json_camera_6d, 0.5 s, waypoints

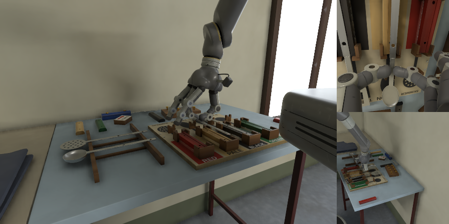R 100 26 640, -20 97 14, -88 -11 -46, 2, tips 0 -15 158, 30 95 176, 0 10 160, -30 94 176. Camera 248, -2 -97 -26
{"arm": {"position": [0.100, 0.026, 0.640], "rotation": [0.434, 0.217, -0.874, -0.879, -0.109, -0.464], "gripper": 0.002, "thumb": [0.000, -0.015, 0.158], "index": [0.030, 0.095, 0.176], "middle": [0.000, 0.010, 0.160], "ring": [-0.030, 0.094, 0.176]}}

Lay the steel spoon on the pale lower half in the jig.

{"arm": {"position": [0.101, 0.042, 0.645], "rotation": [0.436, 0.216, -0.874, -0.879, -0.107, -0.465], "gripper": 0.000, "thumb": [0.000, -0.007, 0.154], "index": [0.030, 0.095, 0.177], "middle": [0.000, -0.001, 0.154], "ring": [-0.030, 0.094, 0.176]}}
